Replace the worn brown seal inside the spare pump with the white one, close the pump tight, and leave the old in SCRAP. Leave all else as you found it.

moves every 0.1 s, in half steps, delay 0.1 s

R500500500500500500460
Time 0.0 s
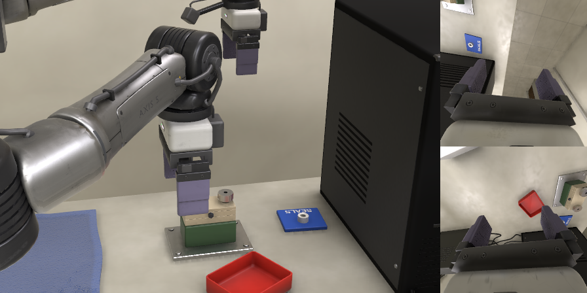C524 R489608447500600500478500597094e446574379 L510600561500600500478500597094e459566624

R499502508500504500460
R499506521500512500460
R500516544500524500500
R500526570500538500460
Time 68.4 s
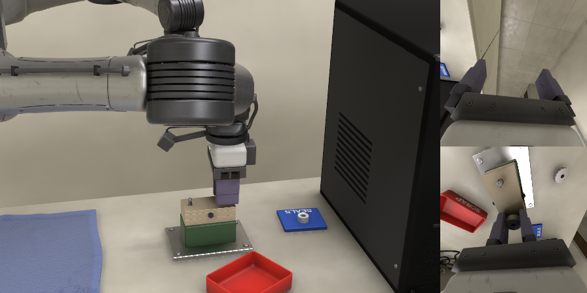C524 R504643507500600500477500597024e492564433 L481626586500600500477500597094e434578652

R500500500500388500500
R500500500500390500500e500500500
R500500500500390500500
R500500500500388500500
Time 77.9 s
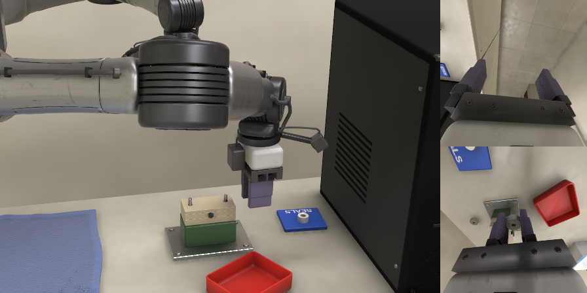C524 R517640499500600500523501403024e490564428 L481626586500600500477500597094e434578653

R544546476501590498500e505526504
R533550482501584498500e506524508
R518554489500552500500e506522513
R505554497e506526513
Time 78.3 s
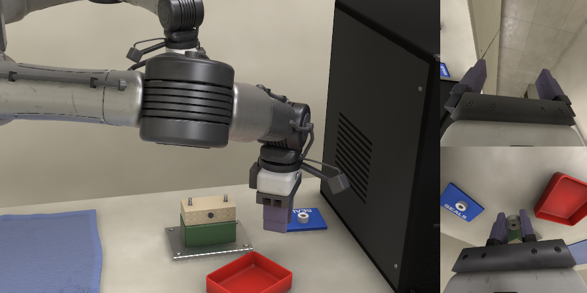C524 R526650494500600500461500408024e491570429 L481626586500600500477500597094e434578652

R500546500
R500538500
R500526500
R500516500500500500514
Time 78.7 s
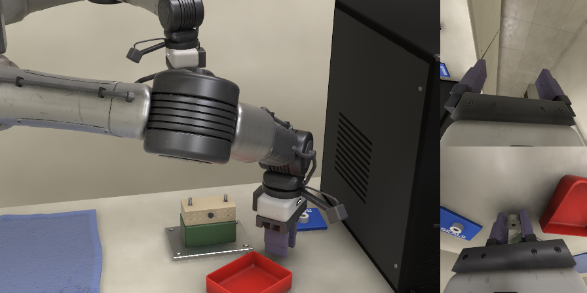C524 R527661494500600500454500411024e492575431 L481626586500600500477500597094e434578652

R500508500
hold
hold
hold
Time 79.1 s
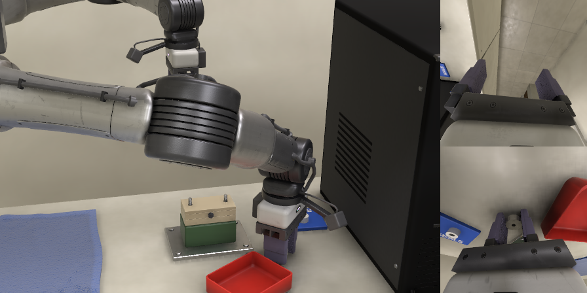C524 R527663494500600500454500411032e493577431 L481626586500600500477500597094e434578652

hold
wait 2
R500490500
R500480500
R500466500
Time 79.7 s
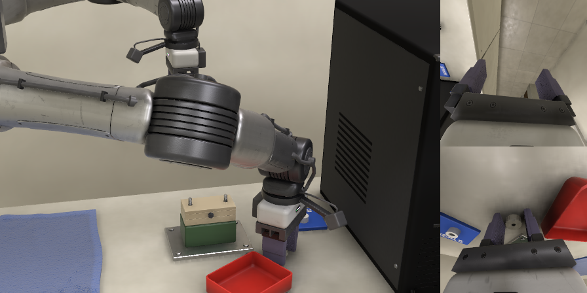C524 R527662494500600500454500411038e493576431 L481626586500600500477500597094e434578652

R500454500500506500520
R497442501500538500500e494462492
R491436503500570500500
R479440506500588500500
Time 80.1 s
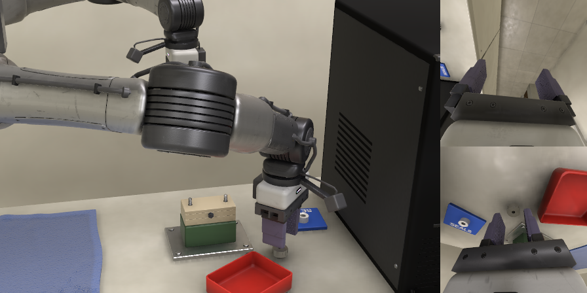C524 R526652494500600500443500418038e492571429 L481626586500600500477500597094e434578653

R468446508500596500500
R456456511500600500500e492462493
R447464514499600502500e493464496
R436474517499598502500e494472498
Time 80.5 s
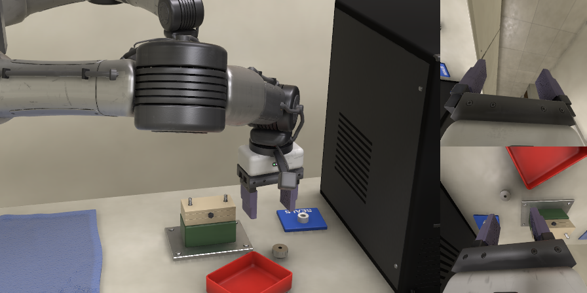C524 R520641496501600500404501473058e489563427 L481626586500600500477500597094e434578653

R429484519500598500500e496476501
R424488519500600500500e498478508
R424490519499598502500e499482508
R429498519499598502500e503488511
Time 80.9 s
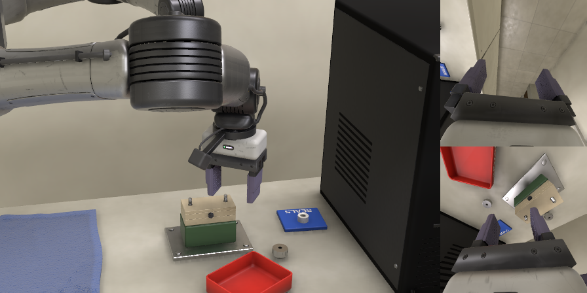C524 R505636500501600500411501545058e488557427 L481626586500600500477500597094e434578653

R436504517502598501500e503492516
R451516513502586501500
R470526507500570500500
R486546504499542502500
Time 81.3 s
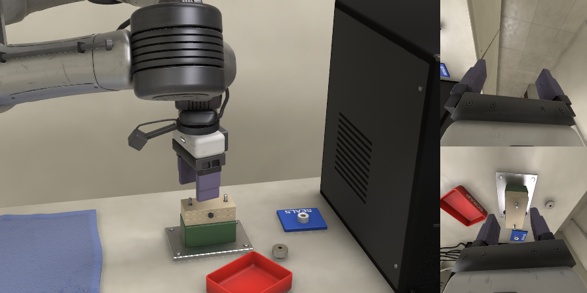C524 R491637503501600500461500592058e489555430 L481626586500600500477500597094e434578652

R495558503
R500552500
R503536499500500500460
R500518500501500498460e503504509
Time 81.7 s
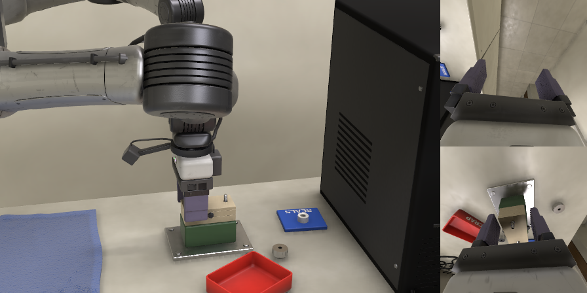C524 R489648504500600500478500598058e492562432 L481626586500600500477500597094e434578652

R500504500501500498460e501496504
R500498500500500500460
R501500498500500500460
R500500500500500500490
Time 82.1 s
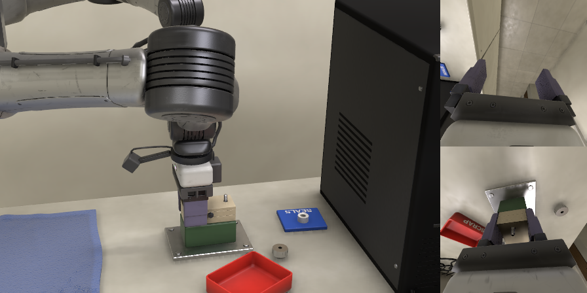C524 R489650504500600500479500598044e492563433 L481626586500600500477500597094e434578652

R500500500500500500490
R500500500500500500490
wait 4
R500490500
R500478500
R500466500
